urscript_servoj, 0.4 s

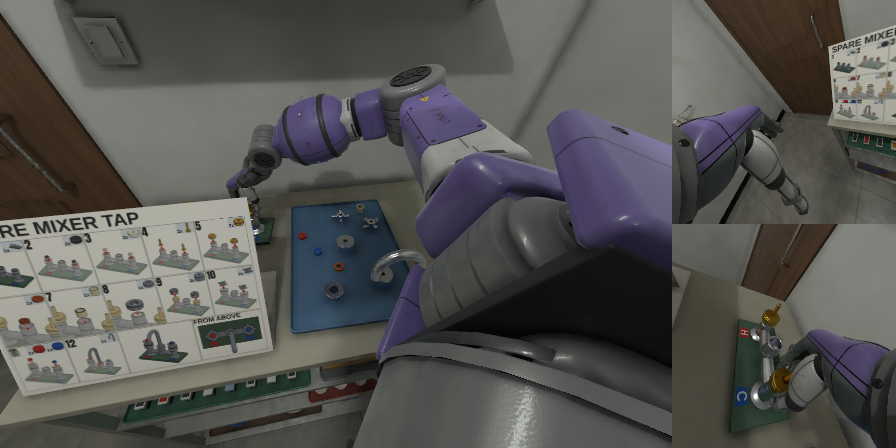R joints 129 65 -123 91 75 -37 33, 580 -368 90, 0 -1 -100, 100 5 0, 35, tips 15 21 125, 24 70 126, 6 71 126, -10 40 66. L joints 101 79 -39 131 84 -96 47, 402 290 319, 0 0 -100, -100 0 0, 96, tips 15 12 123, 21 -106 124, 4 -106 125, -13 -107 122. Torso joints 443. Base. Head -60 43. Camera 124 -72 483, 37 -63 -68, -86 -51 0
servoj([2.2497, 1.1380, -2.1428, 1.5836, 1.3175, -0.6406, 0.5675]) # right
rq_move(163) # right
set_thumb([0.015, 0.021, 0.125]) # right
set_index([0.024, 0.070, 0.126]) # right
set_middle([0.006, 0.071, 0.126]) # right
set_ring([-0.010, 0.040, 0.066]) # right
servoj([1.7628, 1.3873, -0.6808, 2.2787, 1.4729, -1.6711, 0.8212]) # left
rq_move(0) # left
set_thumb([0.015, 0.012, 0.123]) # left
set_index([0.021, -0.106, 0.124]) # left
set_middle([0.004, -0.106, 0.125]) # left
set_ring([-0.013, -0.107, 0.122]) # left
set_torso([0.443])
set_base([0.000, 0.000, 0.0000])
set_head([-1.0385, 0.7420])

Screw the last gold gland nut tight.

servoj([2.2213, 1.0433, -2.1051, 1.6590, 0.9736, -1.0206, 1.4170]) # right
rq_move(209) # right
set_thumb([0.017, 0.040, 0.120]) # right
set_index([0.022, 0.059, 0.123]) # right
set_middle([0.006, 0.061, 0.122]) # right
set_ring([-0.010, 0.040, 0.063]) # right
servoj([1.7630, 1.3882, -0.6803, 2.2788, 1.4736, -1.6708, 0.8207]) # left
set_base([0.000, 0.000, -0.0001])
set_head([-1.0367, 0.7419])
